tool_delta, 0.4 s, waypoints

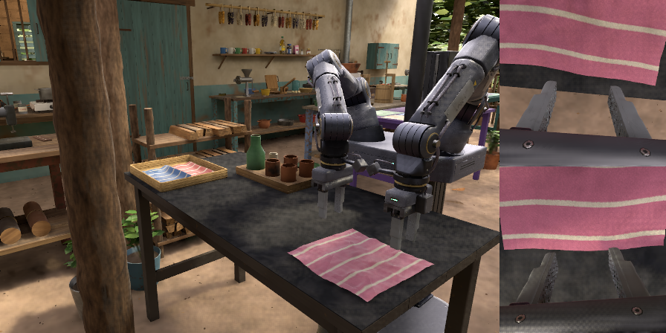R 212 377 898, 0 100 0, -79 0 -61, 52. L 338 378 733, 0 100 0, 79 0 61, 53. Base. Camera 480, 0 27 96, 100 1 0

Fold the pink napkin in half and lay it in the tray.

R491500590500499505500 L510491589500500505500 B500500500
